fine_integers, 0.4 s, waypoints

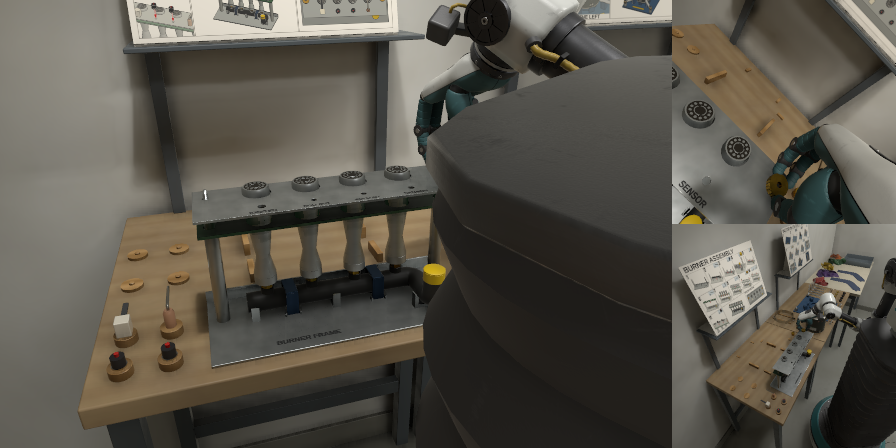R 364 -283 192, 0 0 -100, 94 -34 0, 14, tips 11 32 123, 23 63 124, 3 59 124, -10 42 56, -22 42 51. Base. Camera 52 248 393, 62 -65 -44, -73 -68 -2
36354,-28326,19198,25655,18077,-3,1439,1069,3161,12322,2315,6338,12431,339,5862,12412,-974,4236,5581,-2197,4212,5076,0,0,0

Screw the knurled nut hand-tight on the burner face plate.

36384,-28218,19196,25679,18050,-2,0,2490,5953,11119,2136,5096,12020,539,4662,11812,-984,4329,5584,-2164,4213,5067,1,3,0
